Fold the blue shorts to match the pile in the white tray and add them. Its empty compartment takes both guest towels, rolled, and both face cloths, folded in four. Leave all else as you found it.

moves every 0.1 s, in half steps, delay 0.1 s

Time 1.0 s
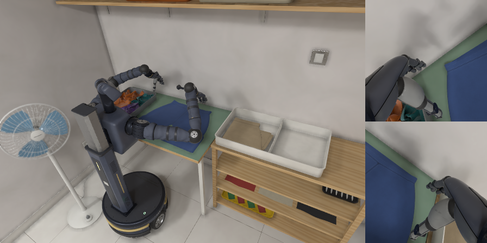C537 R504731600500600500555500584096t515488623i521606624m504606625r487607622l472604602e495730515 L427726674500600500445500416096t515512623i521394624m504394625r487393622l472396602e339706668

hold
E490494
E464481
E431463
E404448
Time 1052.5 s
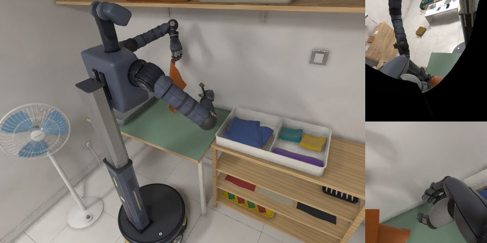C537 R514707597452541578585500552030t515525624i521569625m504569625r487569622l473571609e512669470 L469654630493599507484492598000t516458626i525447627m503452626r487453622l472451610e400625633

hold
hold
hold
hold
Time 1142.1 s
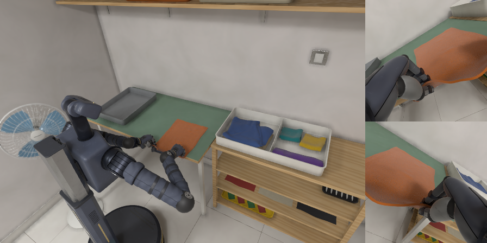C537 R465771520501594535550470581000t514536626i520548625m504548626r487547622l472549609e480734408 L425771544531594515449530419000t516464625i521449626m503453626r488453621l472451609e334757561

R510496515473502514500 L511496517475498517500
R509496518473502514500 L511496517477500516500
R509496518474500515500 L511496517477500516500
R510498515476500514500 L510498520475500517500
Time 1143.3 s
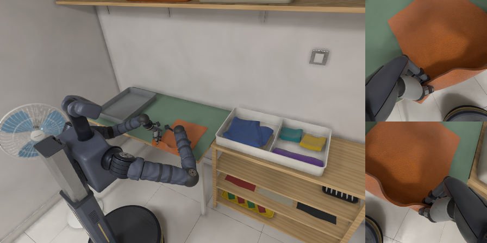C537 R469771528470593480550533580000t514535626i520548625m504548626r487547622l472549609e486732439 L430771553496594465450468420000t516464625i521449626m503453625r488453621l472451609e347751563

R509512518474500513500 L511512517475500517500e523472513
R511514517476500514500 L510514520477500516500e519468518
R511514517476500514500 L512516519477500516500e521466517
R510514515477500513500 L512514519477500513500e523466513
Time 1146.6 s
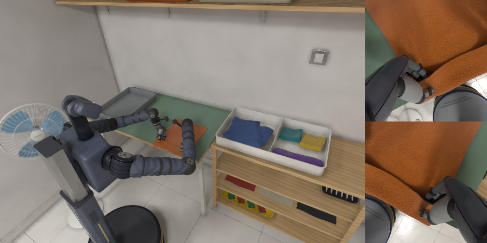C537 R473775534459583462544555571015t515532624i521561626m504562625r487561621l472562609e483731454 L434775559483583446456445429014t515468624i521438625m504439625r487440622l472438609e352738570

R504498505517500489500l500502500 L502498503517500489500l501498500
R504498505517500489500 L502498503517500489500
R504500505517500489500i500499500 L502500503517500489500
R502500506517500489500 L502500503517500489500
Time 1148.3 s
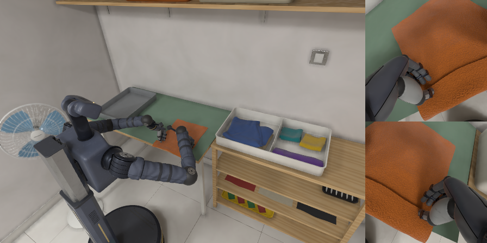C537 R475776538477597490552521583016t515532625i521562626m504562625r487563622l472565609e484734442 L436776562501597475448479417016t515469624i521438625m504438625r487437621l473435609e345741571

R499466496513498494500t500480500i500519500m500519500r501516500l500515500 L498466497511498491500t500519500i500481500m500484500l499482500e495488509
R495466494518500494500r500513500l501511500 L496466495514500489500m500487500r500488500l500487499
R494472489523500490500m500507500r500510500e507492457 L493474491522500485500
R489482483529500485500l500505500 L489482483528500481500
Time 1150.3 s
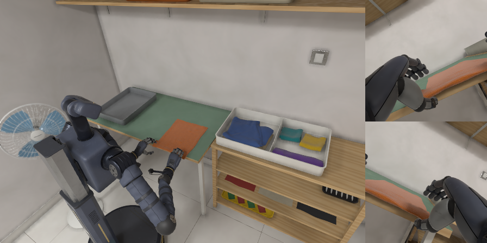C537 R462774516523552582528415545058t515510625i521583626m504583625r488584622l472586609e455750388 L423774541564551558473585456057t515490624i521417625m504417625r487417622l472415609e331758561

R502536506520500490500e492526522 L504536505517502489500
R502526506514500492500 L504526505512500493500
L501514504
L500504503502500499500
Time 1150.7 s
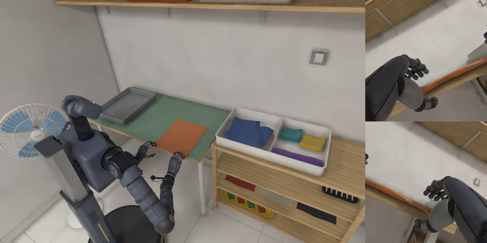C537 R463779517526541587523409536058t515510625i521583626m504583625r488584622l472586609e454754392 L423779542567541562477591464057t515490624i521417625m504417625r487417622l472415609e331760559

R500500500
hold
Rt500505500i500496500m500496500r500496500l500497500 Lt500495500i500504500m500504500r500504500l500505500
R502500506i500495500m500495500r500495500l500496500 L504500505t500494500i500505500m500505500r500505500l500506500
R506498511502500499500t500505500i500495500m500495500r500495500l500496500 L506500511t500494500i500505500r500505500l500505500
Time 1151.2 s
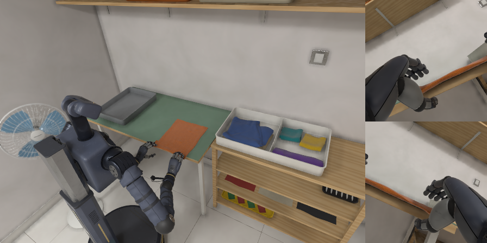C537 R463780517526541587523409536056t515511625i521582626m504582625r488583622l473585610e454755392 L423780542567541562478591464056t515489624i521418625m504418625r487418622l472416609e331760559

R511500517t500501500i500499500m500499500r500496500l500496500 L509500518i500501500m501500500r500503500
R513500523t501509499i500495500m500498500 L513500523t501487498i500507499m500503499l500501500
R513500523t500502500i500499500 L515500522502500499500t500497500i500502500m500501500
R513500523502500499500t500507499i500495499m500497499 L515498522t501489499i500507499m500504500
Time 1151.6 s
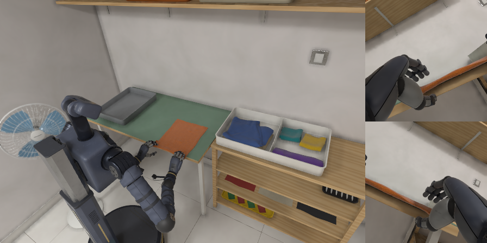C537 R465779521526540588522409535043t515519624i521576626m504577625r488577622l473579610e454757396 L426780546567541562478591464039t516478623i521425625m504422624r487423622l472421609e332759560

R515500522t500498500i500501500m500499500 L515498522t499506501i500498500m500501501
R513498523t500498500 L513500523
R511500517 L509500518
R507500512 L506500511e508492507
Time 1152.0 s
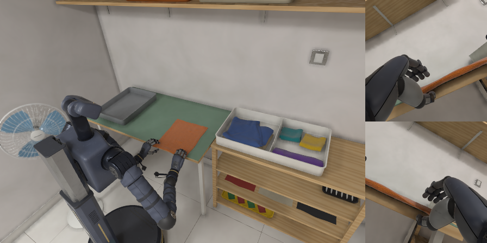C537 R468779526526540588522409535042t515519624i521575625m504576625r488577622l473579610e455759399 L429779550567540562478591465040t515479624i521425625m504424625r487423622l472421609e332758561

L504500505502500499500
hold
hold
hold
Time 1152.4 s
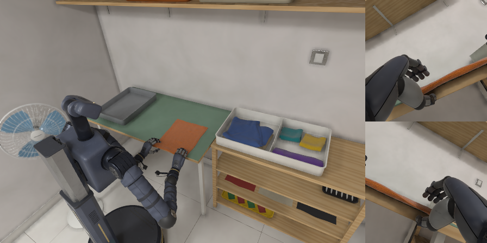C537 R469779527526540588521409535043t515518624i521576626m504576625r488577622l473579610e455759401 L430779552567539562479591466043t515482624i521424625m504424625r487423622l472421609e333757562

hold
hold
L499498498
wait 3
Rt500505500i500494500m500495500r500495500l500496500 Lt500495500i500504500m500505500r500505500l500506500
hold
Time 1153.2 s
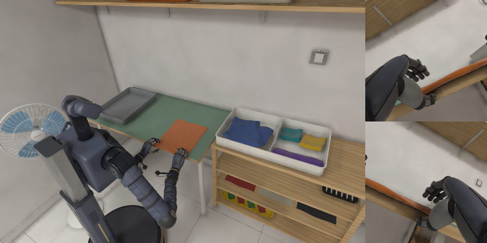C537 R469779527526540588521409535043t515518624i521576626m504576625r488577622l473579610e455759401 L429779552567539562479591466043t515482624i521424625m504424625r487423622l472421609e333757562

Ri500494500m500495500r500495500 Lm500505500r500505500l500506500
Rt500504500i500494500m500495500r500495500l500496500 Lt500496500i500504500m500505500r500505500l500505500
Rt500504500i500494500m500495500r500495500l500496500 Lm500505500r500505500l500505500
Rt500504500i500494500m500495500r500495500l500496500 Lt500496500i500504500m500505500r500505500l500505500
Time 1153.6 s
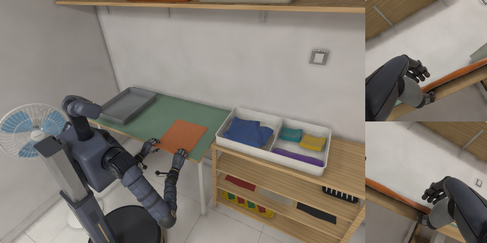C537 R469779527526540588521409535032t515523624i521569626m504570625r488570622l473575610e455759401 L429779552567539562479591466033t515477624i521429625m504430625r487429622l472428609e333757562

Rt500504500i500494500m500495500r500495500l500496500 Lt500496500i500503500m500505500r500505500l500505500
Rt500504500i500494500m500495500r500495500l500495500 Lt500496500i500503500m500505500r500505500l500505500
Rt500504500i500494500m500495500r500495500l500495500 Lt500496500i500503500m500505500r500505500l500505500
Rt500504500i500494500m500495500r500495500l500494500 Lt500496500i500504501m500505500r500505500l500505500
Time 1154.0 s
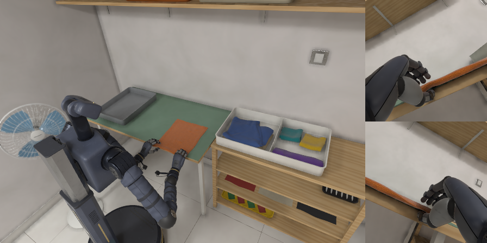C537 R469779527526540588521409535020t515528624i521561626m504563625r488564622l473569610e455759401 L429779552567539562479591466023t515473624i521433625m504437626r487436622l472435609e333757562

Rt500504500i500494500m500495500r500495500l500494500 Lt500496500m500505500r500505500l501505500
Rt500505500i500493500m500495500r500495500l500494500 Lt500496500i500505500m500506500r500505500l501505500
Rt500505500i500493499m500495500r500495500l500494500 Lt500495500i500507500m500506500r500505500l500505500
Rt500505500i500493498m500495500r500495500l500494500 Lt500495500i500507500m500506500r500506500l500505500
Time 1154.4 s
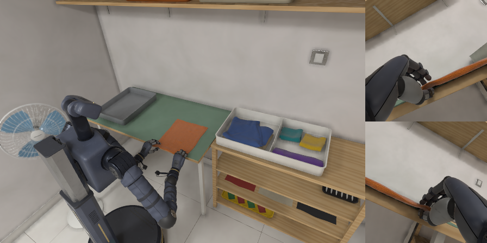C537 R469779527526540588521409535007t515533625i521553626m504556626r488557622l472561610e455759401 L429779552567539562479591466011t515468624i521439626m504444626r487443622l473442609e333757562

Rt500506500i500494498m500494500r500495500l500494500 Lt500495500i500506500m500506500r500506500l500505500
Rt500507499m500494499r500494500l500494500 Lt500494499i500507499m500507499r500506500l500505500
R500500500i499498499m500493499r500494499l500494500 L500500500t500493499i500507499r500506499l500505500
Rt500508497i499495498m500497498r500494499l500495499 Lt500494499i500507499m500506498
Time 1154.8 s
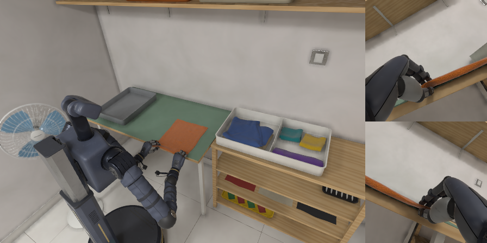C537 R469779527526540588521409535004t515534626i522552626m504553627r487552623l472553610e455759401 L429779552568539562479591466004t515466625i521445626m504448627r487448623l472448609e333757562

Rt500513496i499493497m501496497 Lt500496499i500507498m500503498
Rt501515496i499491497m501496497 Lt501492498i500504499m501505498
Rt501516495i499491497m501495497r501496498 Lt501486496i499506498m501507497
Rt501517495i499490497 Lt502480494i499509496m501508496
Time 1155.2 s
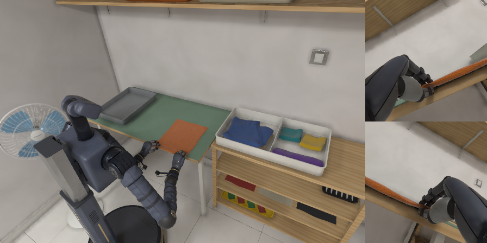C537 R469779527526540588521409535003t515535625i522552626m504552626r487550623l472549609e455759401 L429779552568539563479592466004t515467626i522447626m504448627r487450622l472451609e333757562

Rt501518494i499489496m500494497r501495498 Lt502479493i499510496m501508496
Rt501519494i498489496r501496498
R499502498 L500500500
R499500498m501494497r501496498
L499500498
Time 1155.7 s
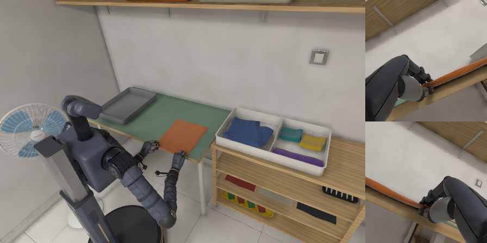C537 R469779527526539588521409535002t515535625i521551626m504552626r487550623l472549609e455759400 L429779552568539562479591466002t515465625i522448626m504448627r487450622l472451609e333757562

Lr501503499
R499500498
R498500497 L499500498i498510496
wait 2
R499498498 L499500498
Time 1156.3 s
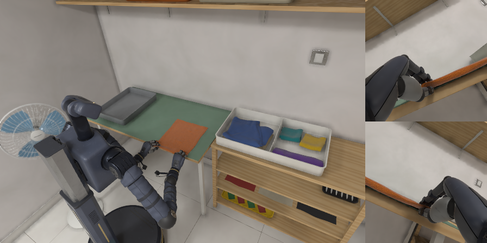C537 R468779527526540588521409535002t515535625i521551626m504552626r487549622l472549609e455759400 L429779551567539563479591466002t515465625i521448626m504448627r487451622l472451609e333757562

hold
L499500498
R498500497 L499500498
hold
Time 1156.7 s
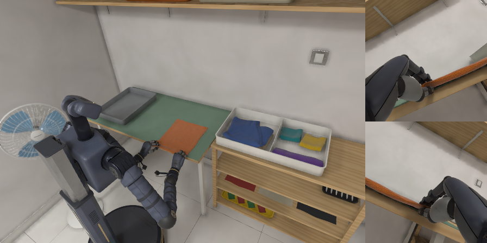C537 R468779527526540588521409535002t515535625i521551626m504552626r487548622l472549609e455759400 L429779551568539562479591466002t515465625i521447626m504448627r487451622l472451609e333757562

L499500498
R500498500
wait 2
Rt501515495i500492497m500495498
Rt501511497i500494498m500496499r500499499
hold
Ri499494498
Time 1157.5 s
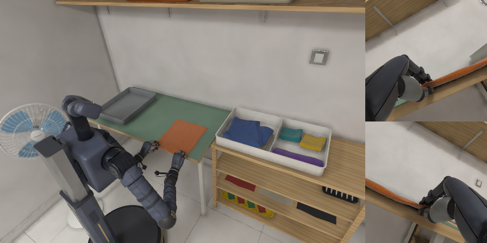C537 R468778526526540588521409535002t515534626i522551626m504551626r487548622l472549609e455759400 L429779551568539562479591466002t515465625i521447626m504448627r487451622l472451609e333757562

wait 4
R503496500495500504500 L500494500492500503500
R504492502489500509500 L501490502486500508500
R502486503483502511500 L502484503481498512500
R504482505477502513500 L504480505478498515500
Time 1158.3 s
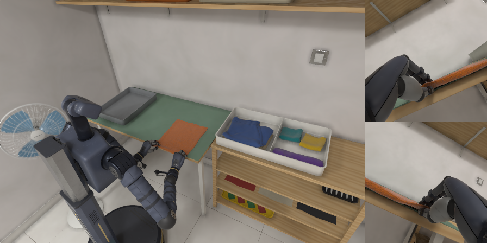C537 R469778527525546585525412540002t515534626i521551626m504551626r487547621l472549609e454758398 L429778551566546560475588460002t515465625i521448626m504448627r488452622l472451609e332756563

R502478506476500514500e512488496 L503480508477500516500
R502478509476498514500t501513496 L503482508474500515500
R505484509476500514500t501514496i499492497m500496498 L506484508474498515500e502482516
R506488508474502515500t501516495 L506484508475498517500
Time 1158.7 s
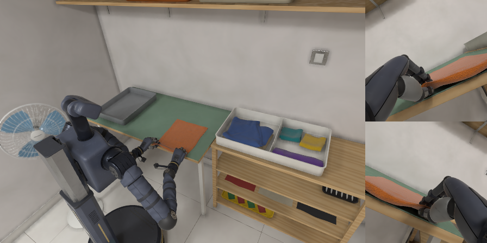C537 R469774528520560577533421553002t515534626i521551626m504551626r488547621l472549609e458755398 L430775552560561551467577446002t515465625i521448626m504449627r488453622l472451609e331754565

R508490507474502515500t501517495i499491497 L505486509477500516500
R506490508473500514500t502519494i499490496m500495497 L505490509477500516500
R506492508473500514500t502520493i499489496 L506490511475498517500
R507492509474500515500 L506490511475500517500
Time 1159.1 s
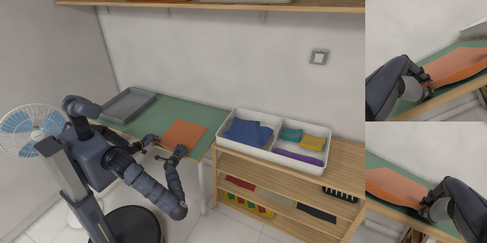C537 R470772529512577562542439567001t515534626i521550625m503550626r488547621l472549609e474742405 L431772554550578538458560432002t514465625i521448626m504449627r488453621l472451609e332750568

R507492512474500515500 L507492512475500517500e510478515
R507492512473500514500 L508492514477500516500
R508494514473500514500m501496498 L508492514477500516500
R507494515474502515500 L508494514475498517500
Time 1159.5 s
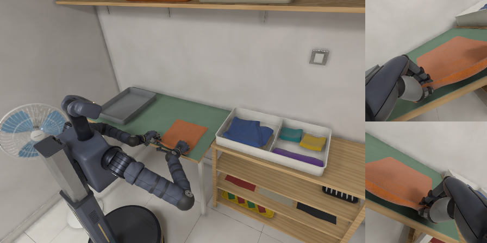C537 R472771531505588548547456576000t515534626i522549625m503549625r488547621l472549609e479737411 L432771556540588524452543424002t514465625i521448626m504449627r488453621l472451609e333746571

R507494515474502515500 L510496515475498517500
R508496514473500514500 L510496515475500517500
R508498514473500514500t501516495i499493497m500497499 L510496515475500517500
R508496517474500515500t501515496i499494498 L508498514475500517500e517480509
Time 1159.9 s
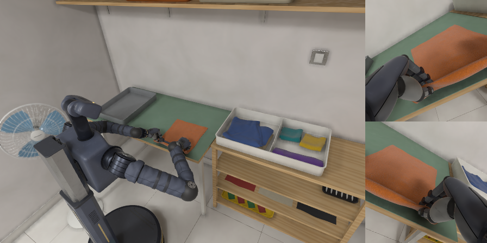C537 R473771533495595530551477583000t515534626i522549625m504549625r488547621l472549609e484733420 L433771558528596508448522417002t514466625i521448626m504450627r488453621l472451609e336743572

R508498517474500515500t501514496m500498499 L508498514477500516500e517478509
R510500515476500514500 L510500515477500516500
R510502515476500514500t501514496 L510502515475500517500
R508502517473500514500 L510504515475500517500
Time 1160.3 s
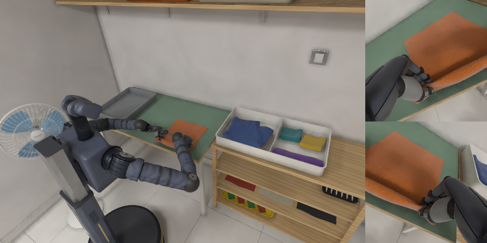C537 R475771536483598509553501585001t514533626i521549625m503549625r488547621l472549609e486730433 L435771561515598488447497415002t514466625i521448626m504450626r488453621l472451609e341739574

R508504517473500514500 L511504517477500516500
R510506515476500514500i499495498 L511504517477500516500
R510506515476500514500 L508506517475500517500
R508506514474500513500 L508506514475500517500
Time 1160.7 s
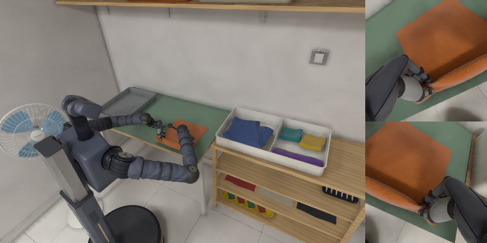C537 R476772539473596492552521583001t514533626i521549625m504549625r488547621l472549609e486729442 L437772563504596472449478417002t514466625i521448626m504450626r488453621l472451609e344737574

R508506514474498513500e496484557 L508508514477500516500
R508508514476498514500 L507508512477502516500
R507508512476500514500 L506508511475502517500
R506510511473500514500 L509508511477500516500
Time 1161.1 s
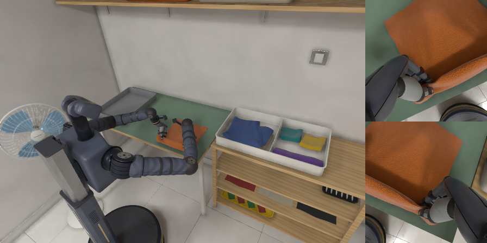C537 R478773541463589474547542577001t514533626i521549625m504549625r488547621l472549609e485726454 L438773565492589455452457424002t514466625i521448626m504450626r488453621l472451609e350735573

R506512511473498514500 L506512511477500516500
R506512511474498513500 L505514509477500516500
R503510508482500509500i500495498 L503510508481500512500
R501506504488500507500e489486529 L504506505488500507500
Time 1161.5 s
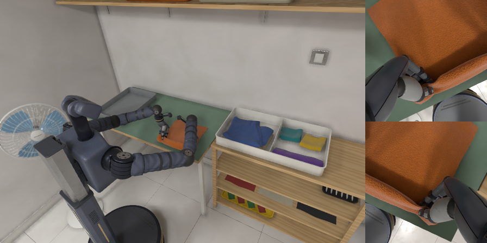C537 R479775542454578457541561567001t514533626i521549625m504549625r488547621l472549609e481725467 L439775567481577440458438433001t514466625i521448626m504450626r488453621l472451609e358733570

L501504502494500505500
hold
hold
hold
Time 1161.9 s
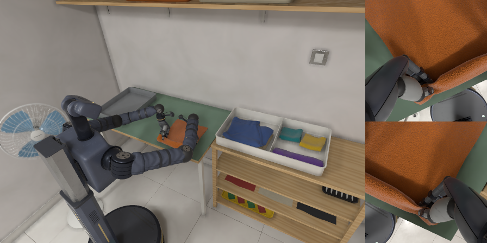C537 R479776543452574453539566564001t514533626i522548625m504549625r488547621l472549609e480723471 L439776567478573435461432437001t514466625i521448626m504450626r488453621l472451609e361732569

R501500502503500498500t502513497i499498499m501499500r500502501l500501501 L498498501505500496500t502482494i499507497m500505497r500499500l500499500
R502496503508500497500t501507498i499504501m500505501r500507501l498506501 L500496503509500493500t501490497i500500499m500498499r499493501l499494501
R502494503512502493500t501501498i500511501m500511500r500511501l499510501 L500494503513500490500t501499499i500493500m500490500r499486501l499487501
R502494503515502490500t501499498i500514501m500512500r500515501l500512500 L501494502516500488500t501503499i500491500m500488500r500490500l500487500
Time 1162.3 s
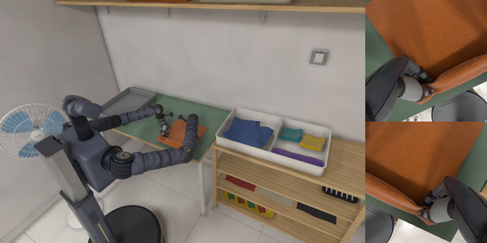C537 R479775543453577456541563566003t514533626i521550625m504552625r488551622l471552610e480723469 L440775568481576438459437434003t514465625i521446626m504448626r487449622l472447610e359732570

R502496503518502491500i500512499r500508500 L501494504519498488500t501505499i500491499m500490499r501492499e476500511
R502496503520502490500r500505500l501506499 L501496504519498488500m500496499r501496499l501496499
R502498503520500490500i500502499 L501496504517500486500t500502500i500498500r500497500
R502498503520500490500i500499500 L501498502517500486500
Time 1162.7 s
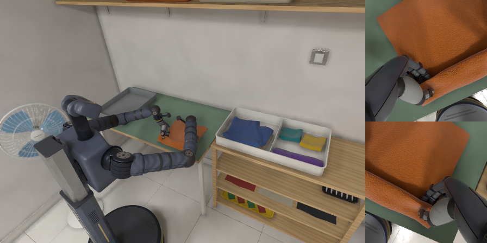C537 R480775545459585467546550573016t515532624i521563625m504562625r487562622l472563609e483724463 L440775569489585449454450426017t515469624i521437625m504437625r488438621l472436609e354733572

R501500502518500491500 L502500503519500488500i500501500
R501502502518500491500 L501502502519500488500t500499500i500501500
R502502503520502490500 L501502502517498486500
R502504503520502490500 L501502502516498488500
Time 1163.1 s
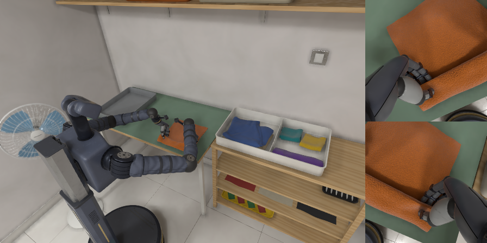C537 R481775546466592480549536579016t515532624i521562625m504562625r487563622l472564609e485726456 L441775570498592461450466421016t515469624i521437625m504437625r487438622l472436609e350735573

R501502502517500492500 L501504502514500492500
R500502500511500494500 L501504502511500494500
L500502500505500496500
hold
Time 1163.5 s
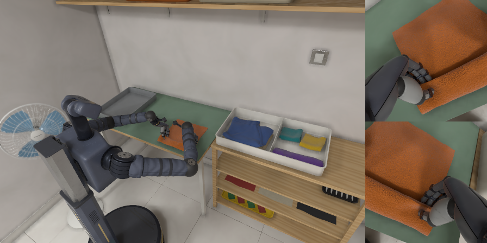C537 R481776546472595490552524582016t515531624i521562625m504562625r487563622l472564609e485728450 L441776571504595470449476418016t515468624i521438625m504437625r487438622l472436609e347737573

hold
hold
R501498502492500506500t500491500i500509500m500509500r500509500l500509500 L502496503492500506500t500509500i500491500m500491500r500491500l500490500
R502492506486500511500t500483500i500518500m500515500r500513500l500515501 L505492506485500510500t500518500i500483500m500484500r500482500l500485500
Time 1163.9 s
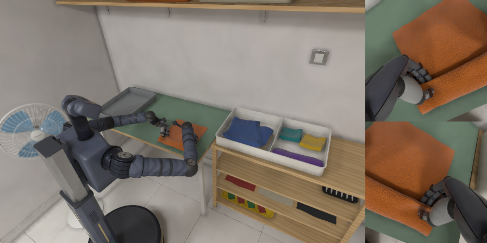C537 R481776546471595489551525582016t515531624i521562625m504562625r487563622l472565609e485728450 L441776571503595469448475418016t515469624i521437625m504437625r487437622l472436609e346737573

R502488506486500508500t500476500i500524500m500521500r500520500l499523500 L505490506485500510500t500524500i500476500m500482501r500476500l499476500
R500490503489500506500t500480500i500519500m500518500l500516500 L502490503489500506500t500520500i500481500m500482500r500482500l501484500
R497490500m500513500r500514499l501509499 L500488497m500487500r500489500
R494488499l501503499 L501488494l501496499
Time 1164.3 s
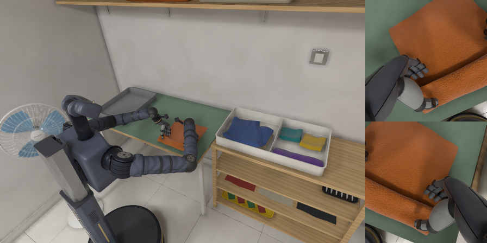C537 R481773547465592481550536579067t515505624i521588625m504587625r487585622l472589609e485726456 L442773572498592460450465421067t515495624i521411626m504413625r487412622l473411609e350734573

R496490498502500499500l500503499 L502490496
R496492498503500498500 L502492496503500500500
R493496498505500496500 L499494493506500498500
R492498496508500497500 L498496491508500494500
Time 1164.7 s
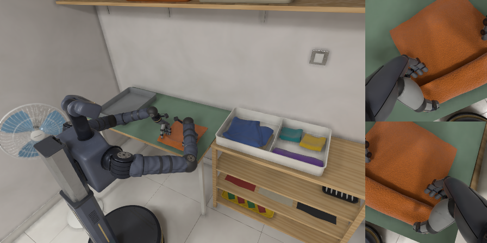C537 R480772547466592482550534580071t515504624i521589625m504589625r487590621l472592608e485725455 L442772571498592462450466420071t515496624i521411625m504410625r487410622l473409609e351734573

R492498493509500495500 L498500491509500493500
R492498493511500494500 L498502491511500494500
R491500495511500494500 L500502490511500494500
R492502493511500494500e505500478 L499500488511500494500
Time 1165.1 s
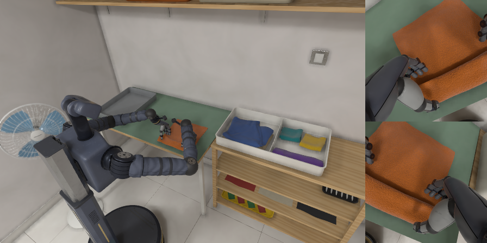C537 R478772546470595490551525582071t515504624i521589625m504589625r487590621l472592608e486727450 L442772569503595470448475418071t515496624i521411625m504410625r487410622l473409609e348735573

R492504493509500493500 L497502490509500493500e490502503
R492504493509500493500 L497506490511500494500
R489506493512500493500 L496508488511498494500
R490510490514500492500 L496510485512500493500
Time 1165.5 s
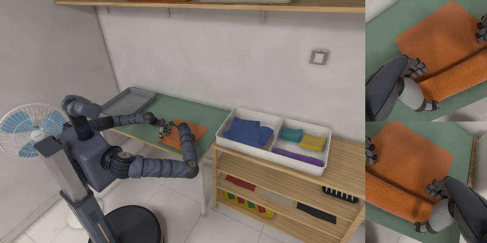C537 R477772545475597496552517584071t515504624i521589625m504589625r487590621l472592608e487727447 L442772567507597476448484416071t515496624i521411625m504410625r487410622l473409609e347736574

R491512489514500492500 L496510488514500492500
R491512492512500493500 L497512490514500492500
R493512495512500493500 L497514492512500493500
R495514497512500493500 L498512494509500493500
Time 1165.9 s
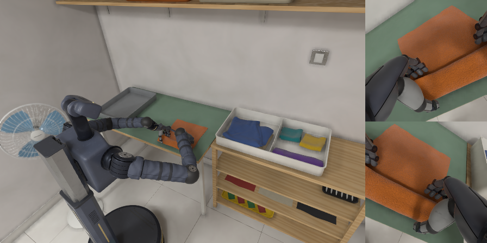C537 R475775543481598506553505585071t515504624i521589625m504589625r487590621l472592608e486729441 L441775565513598486447495415071t515496624i521411625m504410625r487410622l473409609e345739573

R498512497511500494500 L499510496509500493500
R499510498509500495500 L499510496508500494500
L500506497505500496500
R497502500
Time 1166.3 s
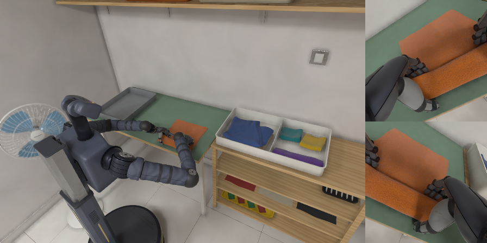C537 R475778543485598513553497585071t515504624i521589625m504589625r487590621l472592608e485732436 L441777564518598492447503415071t515496624i521411625m504410625r487410622l473409609e342741572

hold
hold
R500498497502500499500t500506500i500496500m500496500r500495500l500497501 L499498498503500500500t500495500i500504500m500504500r500504500l500504501
R499496496505498496500t500513500i500488500m500488500r500487500l500489501 L496498495504500499500t500487500i500512500m500512500r500511500l500512501
R498496494505500496500t500513500i500488500m500488500l500487501 L496498495506500498500m500512500r500511500
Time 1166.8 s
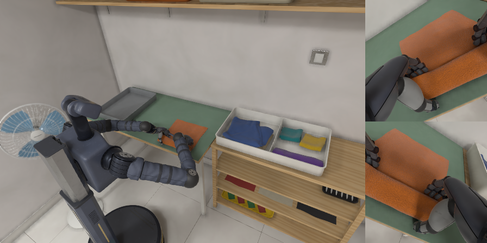C537 R475777543486598514553495585066t515507624i521587625m504587625r487587621l472590609e485732435 L441777564518598494447505415066t515494624i521413625m504412625r487412622l473413610e342742572

R496498495503500498500t500512500i500488500m500488500r500488500l500489500 L496500495t500489500i500512500m500512500r500512500
R496500495t500510500m500490500r500495500l500490500 L496500495502500499500t500490500i500510500m500511500r500511500l499507499
Ri500495500m500495500r500495500l500496500 Lt500492500i500505500m500505500r500506500l500502499
R498500497t500502500i500496500m500496500r500496500l500496500 L498500497t500497500i500504500m500504500r500504500l500503500
